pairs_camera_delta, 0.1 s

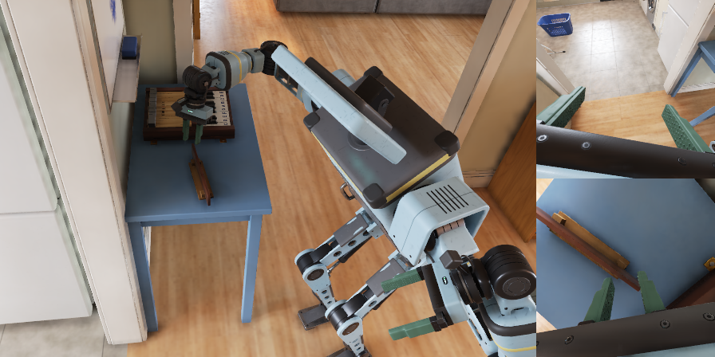R -255 -134 1557, -16 85 51, -92 -32 24, 34. L 229 239 860, -87 38 32, 10 -49 87, 110. Base. Camera 1095, 8 -72 -68

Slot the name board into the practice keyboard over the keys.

R: position x=+22 y=+43 z=-41 rotation rx=-3.0 ry=-11.8 rz=-10.6 | L: position x=+0 y=+0 z=+0 | base forward=+0 left=+0 turn_left=+0.0
